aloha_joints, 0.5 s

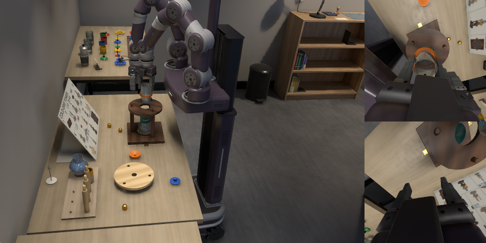R joints 7 6 32 132 1 10 -161, 283 -216 240, 1 0 -100, 45 89 1, 78. L joints -51 0 37 108 -1 35 102, 252 -49 303, 0 1 -100, 76 -64 0, 55. Torso joints 739. Base. Camera 538 1560 1103, -25 -82 -52, -96 26 6
[-0.893, -0.007, 0.651, 1.883, -0.011, 0.619, 1.772, 0.59, 0.120, 0.109, 0.552, 2.304, 0.014, 0.170, -2.804, 0.83, 0.739, 0.000, 0.000, 0.000]

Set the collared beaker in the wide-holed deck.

[-0.893, -0.008, 0.650, 1.883, -0.010, 0.620, 1.772, 0.55, 0.119, 0.109, 0.552, 2.304, 0.012, 0.170, -2.802, 0.83, 0.739, 0.023, 0.056, -0.285]
